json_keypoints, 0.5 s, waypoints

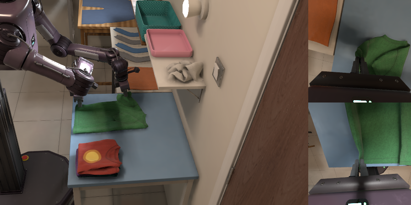R 309 70 51, 1 12 -99, -1 -99 -12, 4. L 558 99 95, 19 12 -97, 16 -98 -8, 4. Base. Camera 407 -1314 1203, 17 76 -63, 99 -15 9
{"right": {"points": [308.3, 55.9, 169.9, 309.2, 82.2, 52.2, 308.9, 58.3, 49.3]}, "left": {"points": [534.5, 84.7, 211.5, 559.4, 87.0, 93.6, 555.6, 110.2, 95.6]}, "base": [0.0, 0.0, 0.000]}

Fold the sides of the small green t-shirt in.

{"right": {"points": [308.2, 23.4, 171.5, 308.8, 59.8, 56.6, 308.6, 36.4, 51.7]}, "left": {"points": [530.1, 24.5, 215.5, 556.0, 34.0, 98.1, 556.5, 57.3, 102.5]}, "base": [0.0, -0.1, 0.000]}
